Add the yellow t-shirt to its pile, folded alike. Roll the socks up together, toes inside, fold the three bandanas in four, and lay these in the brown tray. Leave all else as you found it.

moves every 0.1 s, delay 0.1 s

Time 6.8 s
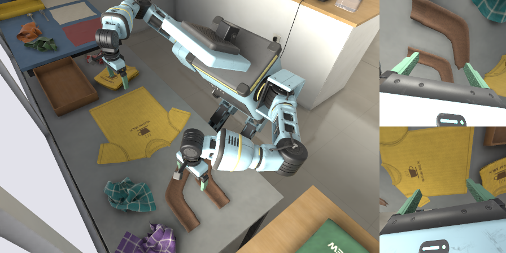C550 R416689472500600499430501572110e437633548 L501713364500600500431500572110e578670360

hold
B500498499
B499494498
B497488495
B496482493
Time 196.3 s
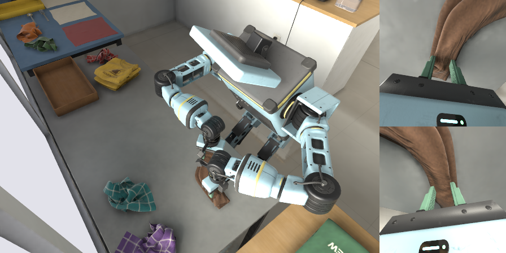C550 R520740402500600500405500531036e471681461 L525738362500600500579500561036e595675331

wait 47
R500498500 L500498500
R500495500 L500495500
R500490500499501500500 L500491500
R500486500499501500540 L501487500500499500524
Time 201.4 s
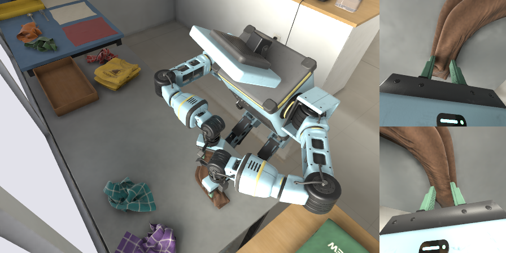C550 R520738402500600500405500531036e471680461 L525737362500600500579500561036e595674331

R500484501500500500540 L501482500
R500483500500500500540 L500479500
R499485499500500500528 L501479499
R499488497 L503479498e504488501
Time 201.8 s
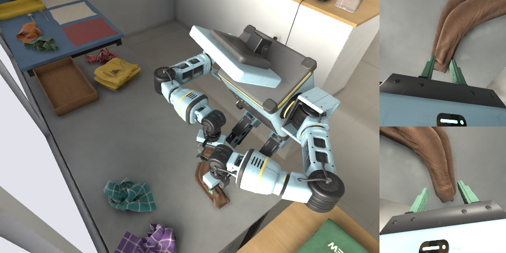C550 R520731402500600499405500532078e471677461 L525729362500600500579500561042e596672331

R499490495 L504478497
R498490494 L506478496
R497491492 L508479494
R497492491 L508479492
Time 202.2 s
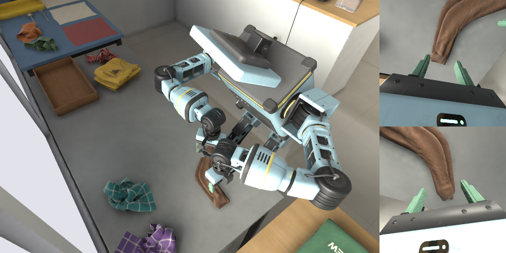C550 R519727400500600499405500532084e472674461 L528720361500600500579500561060e598667331

R496494489 L509480491
R496495489 L510481491
R496497490 L510484492
R497499491 L508488494
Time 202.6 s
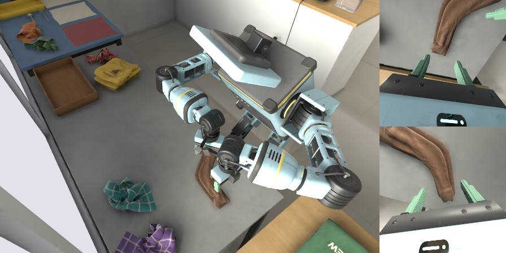C550 R517724395500600500405501532084e474673459 L532711357500600500579500561060e603664331

R498500493 L505492495
R499500496 L503495497
R499500498 L502498498
hold
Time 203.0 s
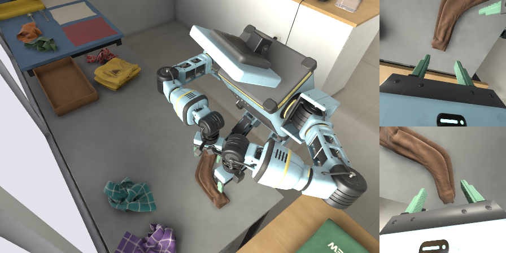C550 R517724392500600500405500532084e475673457 L534708355500600500579500561060e606664331

L500500500
hold
R500500500500500500496
R500501500
R500503500500500500496
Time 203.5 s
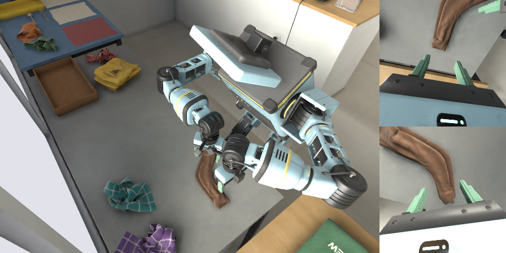C550 R517724392500600499405500532080e475673457 L534708355500600500579500561060e606663331

R500507500e500498500
R499510500e500501499 Le500496501
R499512499
R499515499
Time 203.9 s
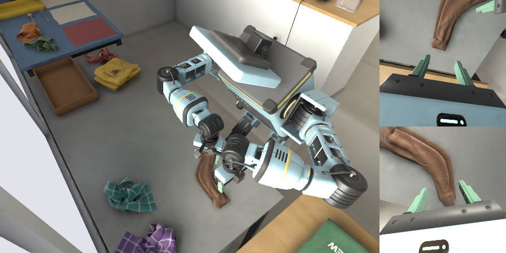C550 R516727392500600500405500532076e475673457 L534708355500600500579500561060e606663331

R500517500
R500517500
R500517499
R500516500
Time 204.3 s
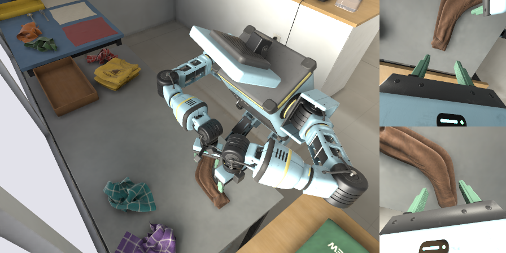C550 R516734392500600500405500532076e475677457 L534708355500600500579500561060e607663331

R500513500
R500511500
R500508500
R500505500
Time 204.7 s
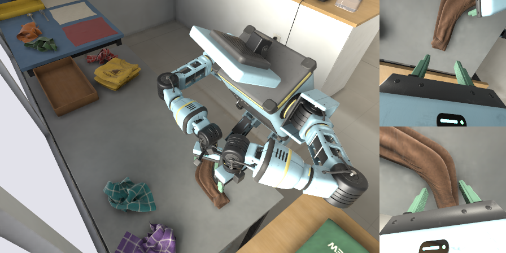C550 R516740392500600500405500532076e475681457 L534708355500600500579500561060e607663331

hold
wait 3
R499501500
hold
R500502500
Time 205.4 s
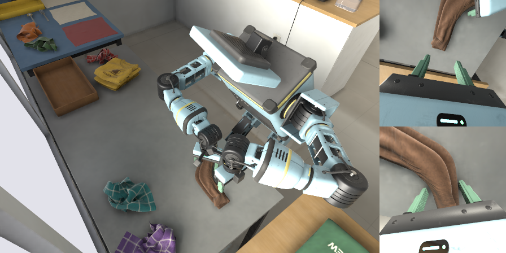C550 R516741392500600499405500532076e475682457 L534708355500600500579500561060e607663331

R500502500
R500502500
R500502500
hold
R500502500501500501496
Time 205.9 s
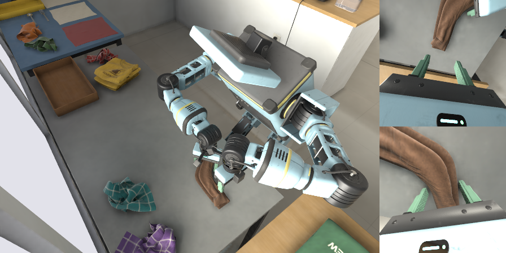C550 R516741392500600499405501532076e475682457 L534708355500600500579500561060e607663331

hold
R500502500500500501496
R499502500500500501496
R499502500500500500496
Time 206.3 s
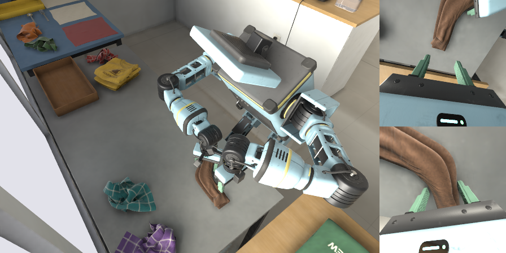C550 R517741392500600499405500532068e475682457 L534708355500600500579500561060e607663331

R499502500500500501497
R499501500500500501496
hold
R498502501501500501496
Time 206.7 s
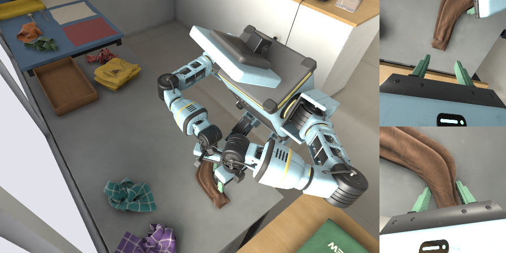C550 R517741392500600499405500532063e475682457 L534708355500600500579500561060e607663331

hold
R499501500500500501496
hold
R498502500500500501497
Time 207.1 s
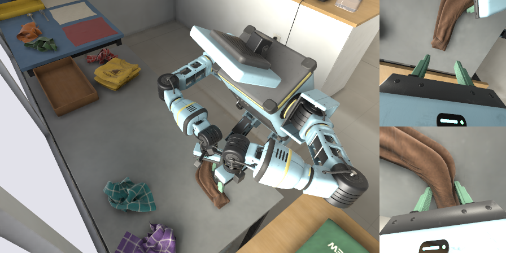C550 R517741392500600500405500532056e475682457 L534708355500600500579500561060e607663331

hold
hold
hold
R499502501500501500496
hold
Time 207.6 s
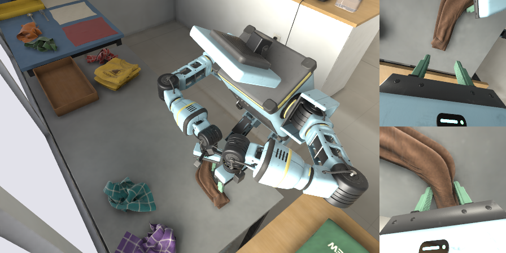C550 R517741392500600499405500532049e475682457 L534708355500600500579500561060e607663331

R499502501501500501496
hold
R498502500500500501497
hold
